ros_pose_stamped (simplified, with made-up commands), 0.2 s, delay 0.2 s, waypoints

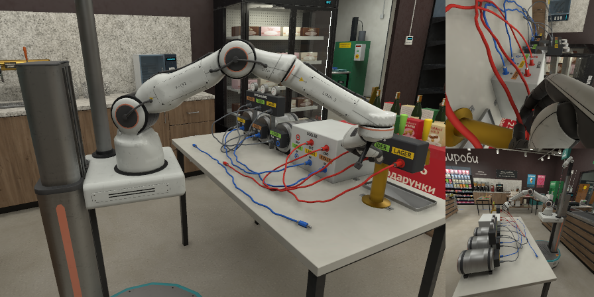R 837 -165 986, 77 12 -63, -16 99 1, 0, tips 26 55 153, 27 77 156, 9 62 101, -14 57 90, -30 56 81. Base. Camera 45 -959 1362, 28 91 -32, 95 -30 -1
pose: {position: {x: 0.8372, y: -0.1646, z: 0.9861}, orientation: {x: -0.069, y: 0.900, z: 0.036, w: 0.428}}
gripper: {position: 0.0000}
thumb: {thumb_x: 0.0256, thumb_y: 0.0548, thumb_z: 0.1534}
index: {index_x: 0.0267, index_y: 0.0768, index_z: 0.1555}
middle: {middle_x: 0.0089, middle_y: 0.0619, middle_z: 0.1010}
ring: {ring_x: -0.0141, ring_y: 0.0572, ring_z: 0.0895}
little: {little_x: -0.0299, little_y: 0.0559, little_z: 0.0809}
base: {forward: 0.0000, left: 0.0000, turn_left: 0.000}

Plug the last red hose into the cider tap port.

pose: {position: {x: 0.8550, y: -0.1629, z: 0.9884}, orientation: {x: -0.068, y: 0.900, z: 0.036, w: 0.430}}
gripper: {position: 0.0005}
thumb: {thumb_x: 0.0286, thumb_y: 0.0828, thumb_z: 0.1384}
index: {index_x: 0.0316, index_y: 0.0498, index_z: 0.1385}
middle: {middle_x: 0.0090, middle_y: 0.0620, middle_z: 0.0938}
ring: {ring_x: -0.0140, ring_y: 0.0586, ring_z: 0.0828}
little: {little_x: -0.0299, little_y: 0.0577, little_z: 0.0756}
base: {forward: 0.0002, left: -0.0005, turn_left: 0.000}
